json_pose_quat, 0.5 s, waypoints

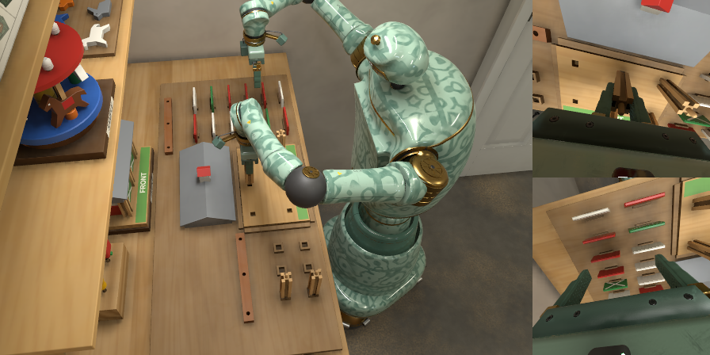R 444 -304 197, 0 0 -100, 0 100 0, 110. L 497 22 122, 1 1 -100, -1 -100 -1, 25. Base. Camera 540 874 1193, -7 -60 -80, -99 11 0
{"right": {"position": [0.444, -0.304, 0.197], "rotation": [0.002, 0.000, 1.000, 0.001], "gripper": 0.110}, "left": {"position": [0.497, 0.022, 0.122], "rotation": [0.003, -1.000, 0.003, -0.005], "gripper": 0.025}, "base": [0.000, 0.000, 0.000]}

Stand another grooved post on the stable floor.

{"right": {"position": [0.443, -0.304, 0.197]}, "left": {"position": [0.497, 0.022, 0.111], "rotation": [0.003, -1.000, 0.003, -0.006], "gripper": 0.015}}
